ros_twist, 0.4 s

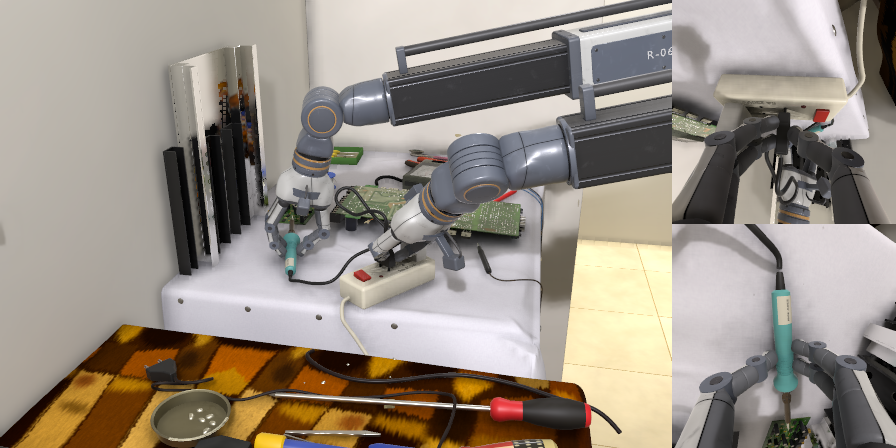R 648 -557 24, 16 -23 -96, 88 -42 24, 13, tips 0 -15 144, 12 15 146, -12 16 146. L 577 -367 71, 4 -71 -70, 100 9 -4, 7, tips 0 11 144, 12 -13 146, -12 -13 146. Camera 1073 388 489, -44 -81 -38, -87 49 -3

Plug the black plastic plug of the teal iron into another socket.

right_twist: {linear: {x: 0.000, y: 0.000, z: 0.000}, angular: {x: 0.00, y: 0.00, z: 0.00}}
right_gripper: {position: 0.000}
right_thumb: {thumb_x: 0.000, thumb_y: 0.000, thumb_z: 0.000}
right_index: {index_x: 0.000, index_y: 0.000, index_z: 0.000}
right_middle: {middle_x: 0.000, middle_y: 0.000, middle_z: 0.000}
left_twist: {linear: {x: 0.000, y: -0.001, z: -0.016}, angular: {x: 0.00, y: 0.00, z: 0.00}}
left_gripper: {position: 0.000}
left_thumb: {thumb_x: 0.000, thumb_y: 0.000, thumb_z: 0.000}
left_index: {index_x: 0.000, index_y: 0.000, index_z: 0.000}
left_middle: {middle_x: 0.000, middle_y: 0.000, middle_z: 0.000}
